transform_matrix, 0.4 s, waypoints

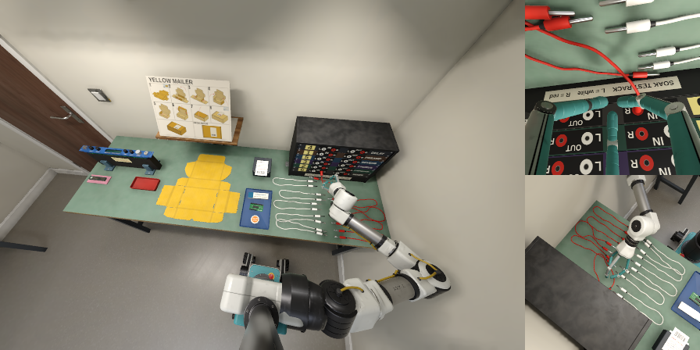R 637 -320 921, 71 -2 -70, 42 81 41, 15, tips 0 -14 200, 12 7 200, -11 6 200. Base. Camera 73 1 1862, 50 9 -86, 16 -99 -1
matrix: -0.562 0.421 0.712 0.637 0.586 0.810 -0.016 -0.320 -0.584 0.408 -0.702 0.921; gripper: 0.015; thumb: 0.000 -0.014 0.200; index: 0.012 0.007 0.200; middle: -0.011 0.006 0.200
base: 0.000 0.000 0.000

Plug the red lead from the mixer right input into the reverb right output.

matrix: -0.912 0.120 0.392 0.654 0.125 0.992 -0.014 -0.361 -0.390 0.036 -0.920 0.890; thumb: 0.000 -0.015 0.200; index: 0.011 0.007 0.199; middle: -0.012 0.006 0.200
